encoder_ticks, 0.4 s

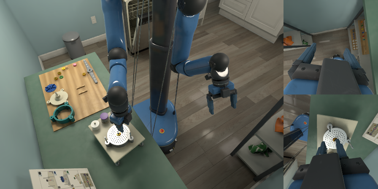R joints -38 42 68 -1 -110 -53, 542 135 193, 1 -2 -100, 100 0 1, 35. L joints 58 -9 145 0 -109 -18, 255 498 237, 24 40 -88, 66 -73 -15, 94. Torso joints 809. Base. Camera 838 447 930, -52 -35 -78, -52 86 -4
1621,2521,2819,2037,800,1449,35,2709,1949,3702,2046,810,1842,94,809,0,0,2048

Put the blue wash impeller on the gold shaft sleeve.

1725,2352,3108,2033,751,1450,42,2710,1949,3701,2046,811,1842,94,809,0,0,2048
